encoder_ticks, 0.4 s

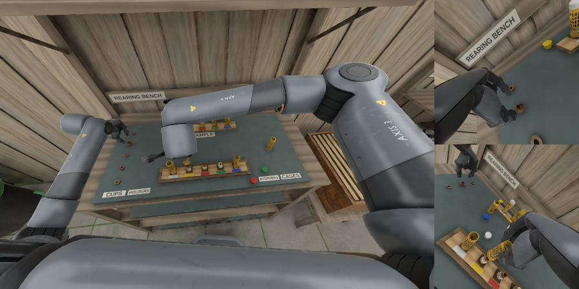R joints 93 26 -83 105 -126 75 -94, 418 147 167, 1 -1 -100, 94 33 1, 19, tips 17 28 123, 25 64 124, 6 64 125, -13 42 57. L joints 2 43 6 99 36 -66 12, 555 488 78, 0 -1 -100, -99 -16 0, 18, tips 17 -23 124, 26 -70 125, 6 -44 75, -13 -40 67. Torso joints 735. Base. Head 3 53. Camera 125 4 621, 60 3 -80, 5 -100 0
3101,2340,1107,3241,617,2902,979,19,17,28,123,25,64,124,6,64,125,-13,42,57,2070,2534,2119,3177,2460,1292,2190,18,17,-23,124,26,-70,125,6,-44,75,-13,-40,67,735,0,0,2048,2083,2651

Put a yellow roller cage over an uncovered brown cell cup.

3080,2310,1065,3230,564,2891,1011,4,18,36,122,25,61,123,6,59,123,-13,42,57,2070,2534,2120,3178,2460,1292,2190,18,17,-23,124,26,-70,125,6,-44,74,-13,-40,66,735,0,0,2048,2085,2650
